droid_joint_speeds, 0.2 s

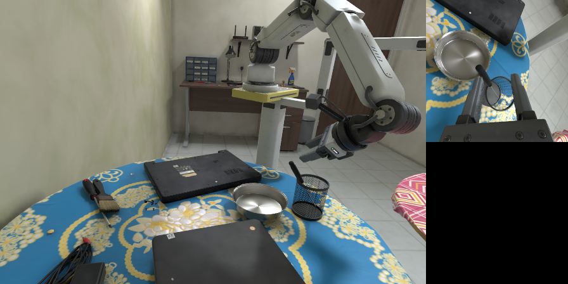R joints -56 65 68 -14 97 -51, 387 331 198, -22 -76 -62, -86 -15 49, 36. Camera 924 524 401, -69 -64 -34, -69 72 4

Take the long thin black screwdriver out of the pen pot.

[0.34, -0.29, 0.33, 0.61, -0.46, -0.09, 0.47]
